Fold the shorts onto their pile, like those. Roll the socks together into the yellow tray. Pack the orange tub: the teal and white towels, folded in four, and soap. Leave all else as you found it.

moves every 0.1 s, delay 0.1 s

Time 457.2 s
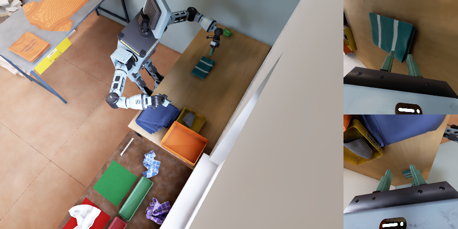C566 R477878446536582544422500563050e380839425 L574913582475581446549558565035e528859658

L484494476512499493500
L484494476512499492503
L484494476512498492500
L484495475512498493504
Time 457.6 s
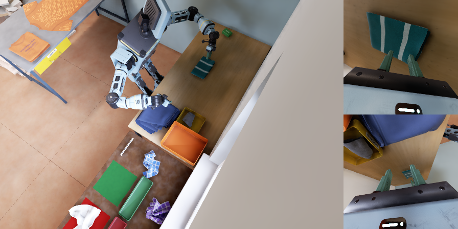C566 R477878446536582544422500563050e380839425 L567910571486591462553539575041e530856656

L484494475512499493500
L484495476512499493503
L483499476512499493500
L482504474512499493503
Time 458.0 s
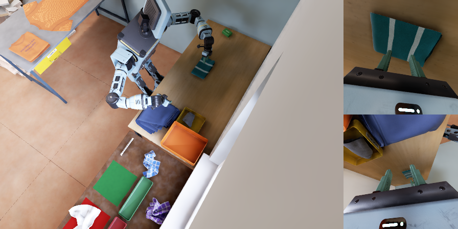C566 R477878446536582544422500563050e380839425 L560908561498598479555518582048e534856647

L482506473511499493500e511501463
L482506474511499493503e510500460
L483505474512499493500e508501457
L482506474512499493504
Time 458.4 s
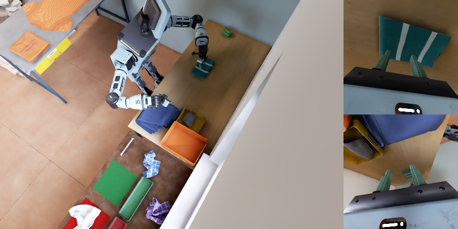C566 R477878446536582544422500563050e380839425 L552911549510599497554498584054e539856630

L482505474511499493500
L483505476510499493500
L490503485507499496500
L497501495
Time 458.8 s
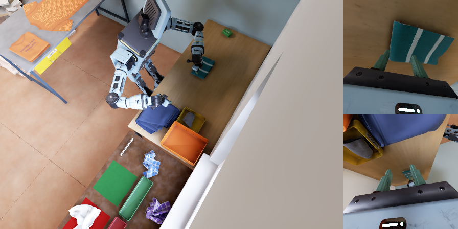C566 R477878446536582544422500563050e380839425 L544913538520597513552479583058e540858610

L500500500500500500500
hold
L500501500
L500507500
